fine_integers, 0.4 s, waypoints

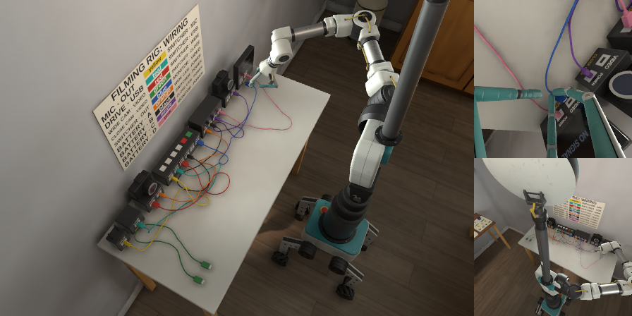R 658 -289 50, 43 2 -90, 90 7 43, 15, tips 0 -29 167, 6 2 199, -6 0 199. Base. Camera 146 858 1367, 25 -47 -85, -88 -47 0
65770,-28950,4954,19047,20493,4508,1462,0,-2868,16727,576,183,19948,-640,29,19911,0,0,0

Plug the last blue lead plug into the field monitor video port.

67392,-29379,4440,17852,20971,5341,2749,0,-2871,16722,-1522,-262,19070,1544,-294,19061,-6,-6,0
